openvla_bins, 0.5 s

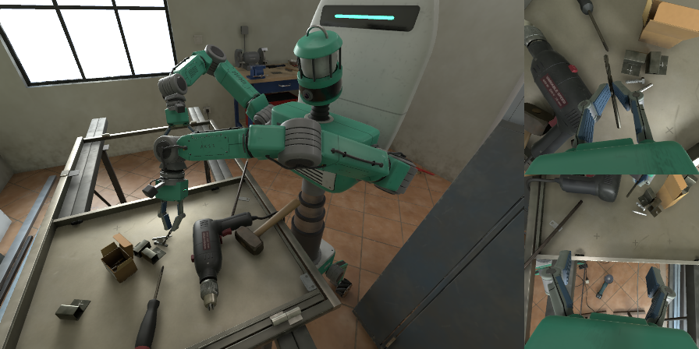R -281 -94 847, 14 99 2, -97 14 -22, 106. L -256 146 681, -8 99 15, -99 -9 11, 7. Base. Camera 602, 1 -82 -57

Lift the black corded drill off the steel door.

151 166 96 138 127 130 233 172 111 54 128 111 117 0 128 128 128
